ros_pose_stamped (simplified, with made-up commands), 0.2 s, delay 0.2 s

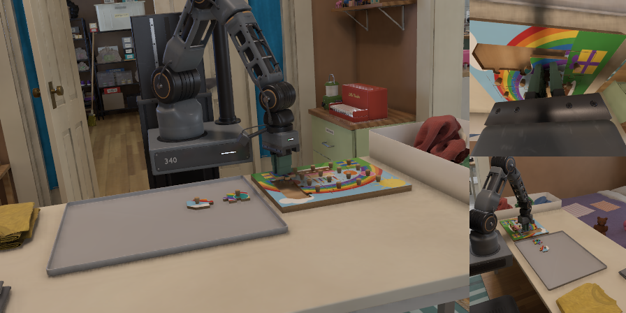R 392 227 55, 0 0 -100, -95 -31 0, 11. Base. Camera 1554 -85 424, -95 16 -26, 19 98 -9
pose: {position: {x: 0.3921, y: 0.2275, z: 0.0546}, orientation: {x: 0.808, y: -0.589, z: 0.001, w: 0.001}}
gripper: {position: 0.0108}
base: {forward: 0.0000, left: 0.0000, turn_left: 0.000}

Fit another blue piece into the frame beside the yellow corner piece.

pose: {position: {x: 0.3912, y: 0.2271, z: 0.0459}, orientation: {x: 0.808, y: -0.589, z: 0.001, w: 0.001}}
gripper: {position: 0.0000}
base: {forward: 0.0001, left: 0.0000, turn_left: 0.000}
